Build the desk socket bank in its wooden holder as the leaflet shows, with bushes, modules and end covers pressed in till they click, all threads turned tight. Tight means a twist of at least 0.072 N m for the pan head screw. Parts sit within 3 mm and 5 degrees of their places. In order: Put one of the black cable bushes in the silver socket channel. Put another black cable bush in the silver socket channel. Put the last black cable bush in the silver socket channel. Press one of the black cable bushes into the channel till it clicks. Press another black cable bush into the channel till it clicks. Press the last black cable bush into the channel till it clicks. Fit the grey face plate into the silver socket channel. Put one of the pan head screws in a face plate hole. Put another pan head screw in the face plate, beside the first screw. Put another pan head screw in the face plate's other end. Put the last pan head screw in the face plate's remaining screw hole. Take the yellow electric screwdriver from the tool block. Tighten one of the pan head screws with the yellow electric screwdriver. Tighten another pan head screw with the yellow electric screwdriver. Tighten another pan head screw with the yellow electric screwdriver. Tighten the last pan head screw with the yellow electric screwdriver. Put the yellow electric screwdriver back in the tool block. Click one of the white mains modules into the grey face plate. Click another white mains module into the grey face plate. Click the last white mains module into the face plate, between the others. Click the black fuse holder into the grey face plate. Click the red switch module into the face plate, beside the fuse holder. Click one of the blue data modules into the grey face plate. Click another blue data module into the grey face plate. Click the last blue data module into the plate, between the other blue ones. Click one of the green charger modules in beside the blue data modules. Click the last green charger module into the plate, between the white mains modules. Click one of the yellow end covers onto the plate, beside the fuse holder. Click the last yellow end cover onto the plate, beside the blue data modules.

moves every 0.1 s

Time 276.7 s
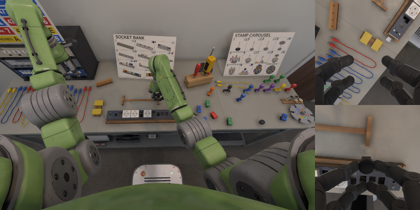C561 R503664355501600500598499520019t518481646i518516647m482504647r482493646e536614286 L402618361500600500554500416041t519528647i518471646m482471647r482528647e432579293

R441500482500463501500
R441502482500462501500
R442502482500462501500
R442503482500463501500
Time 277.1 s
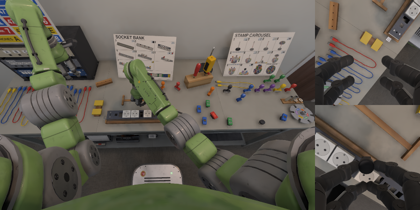C561 R478666348501600500573499568019t518481646i518516647m482504647r482493646e525611286 L402618361500600500554500416041t519528647i518471646m482471647r482528647e432579293

R441504483500463501500
R441506483500463501500
R442509483500463501500e465483505
R446514483500464502500e466482505
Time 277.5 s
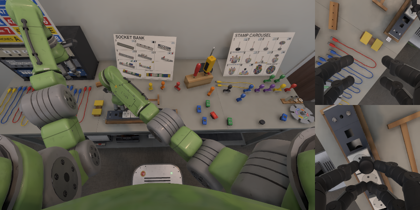C561 R453669341502600500527500596019t518481646i518516647m482504647r482493646e510605288 L402618361500600500554500416041t519528647i518471646m482471647r482528647e432579293

R458519487500469502500e472487505
R472521491500476502500
R487514496501487501500
R497504499501495501500
